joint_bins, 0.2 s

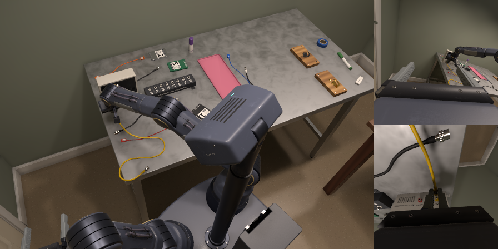R joints -35 71 -35 52 -1 49 39, 697 -29 43, 40 -13 -91, 29 96 -1, 11. L joints 82 2 -2 119 70 98 54, 291 424 248, 89 -45 -7, -42 -86 30, 110. Torso joints 443. Base. Camera -185 315 1165, 43 -40 -81, -65 -76 3

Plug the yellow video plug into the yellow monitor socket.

130 129 128 124 128 130 127 1 128 128 128 128 128 128 128 255 128 128 128 128
